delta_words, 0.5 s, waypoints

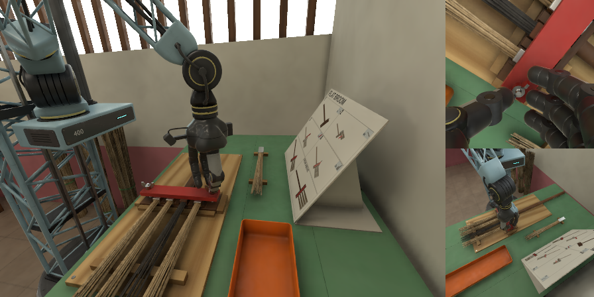R -49 299 493, -1 100 0, -35 0 94, 14, tips 0 -19 175, 30 17 178, 0 18 178, -30 17 178. Base. Camera 377, -2 39 92, 100 6 0

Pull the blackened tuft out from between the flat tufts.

R up 11 near 1 cw 11 close 1t500501500i500500500m500499500r500500500 B500500500
